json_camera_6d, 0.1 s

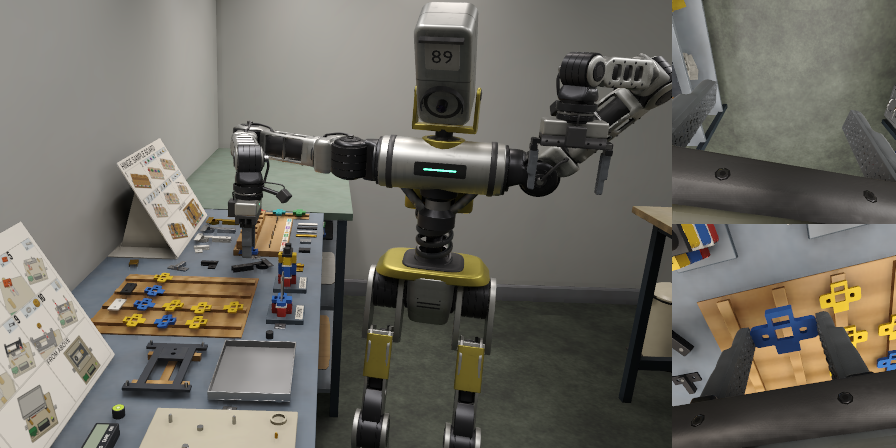R -201 55 1392, -4 96 29, 1 29 -96, 54. L 427 -73 1129, -4 96 29, 98 10 -19, 110. Base. Camera 595, 4 -96 -29
{"right": {"position": [-0.201, 0.055, 1.392], "rotation": [0.999, 0.039, 0.022, 0.010, 0.293, -0.956], "gripper": 0.054}, "left": {"position": [0.427, -0.073, 1.129], "rotation": [0.208, -0.278, 0.938, 0.977, 0.097, -0.188], "gripper": 0.110}, "base": [0.000, 0.000, 0.000]}

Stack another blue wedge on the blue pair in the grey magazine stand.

{"right": {"position": [-0.164, 0.063, 1.357], "rotation": [0.999, 0.037, 0.023, 0.011, 0.292, -0.956], "gripper": 0.044}, "left": {"position": [0.427, -0.073, 1.129], "rotation": [0.208, -0.278, 0.938, 0.977, 0.098, -0.188], "gripper": 0.110}, "base": [0.000, 0.000, 0.000]}
